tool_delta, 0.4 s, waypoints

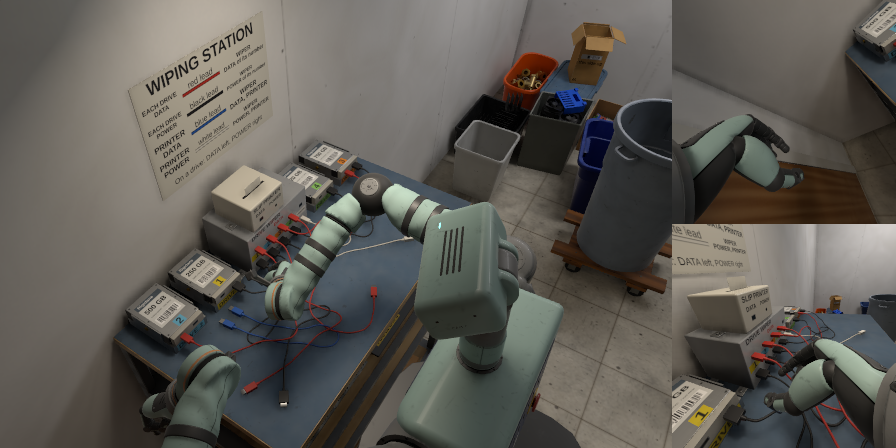R -170 1013 822, -63 66 42, 56 2 83, 17, tips 12 19 104, 13 60 106, 5 37 62. L -286 900 391, -2 98 -18, 99 0 -14, 16, tips 13 -19 104, 13 -59 105, 6 -36 62. Base. Camera 1132, 0 71 70, 100 0 0

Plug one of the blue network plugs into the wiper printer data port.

R457437523500498498499t500500500i500500500m500499500 L500500500501500500500t500500500i500500500m500499500 B500500500
